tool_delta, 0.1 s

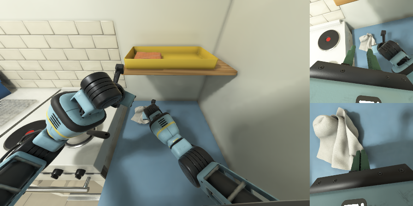R -27 571 507, -4 85 53, 100 -1 9, 2. L -129 277 373, 0 65 76, 91 32 -28, 33. Base. Head -3 40. Camera 1400, 0 64 76, 100 0 0

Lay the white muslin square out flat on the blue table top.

R501501497500500500498 L500500500
